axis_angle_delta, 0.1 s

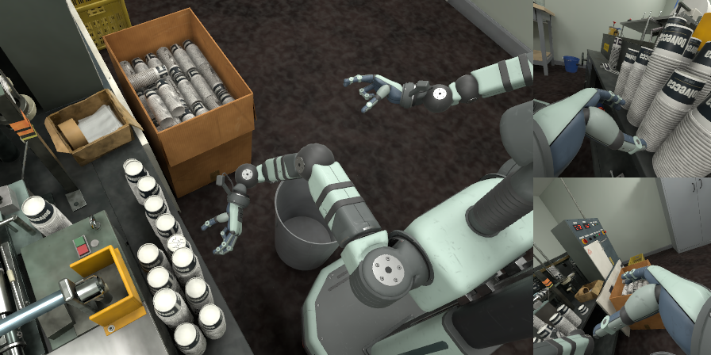R 480 -45 944, 17 95 -24, 98 -18 -2, 81, tips 13 -11 103, 20 89 104, 5 90 105, -9 33 55. L 411 429 684, 2 91 -42, 100 -2 0, 66, tips 13 0 105, 20 -79 106, 5 -79 105, -9 -34 56. Camera 28 545 1726, 40 -29 -87, -51 -86 5

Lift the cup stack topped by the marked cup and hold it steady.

right position: 0.0 0.0 0.0; thumb: 0.0 0.0 0.0; index: 0.0 0.0 0.0; middle: 0.0 0.0 0.0; ring: 0.0 0.0 0.0
left position: 0.1 2.3 -1.3; rotation: -0.40 -0.60 -0.70 0.2; gripper: 6.7; thumb: 0.0 0.0 0.0; index: 0.0 0.0 0.0; middle: 0.0 0.0 0.0; ring: 0.1 0.0 0.0
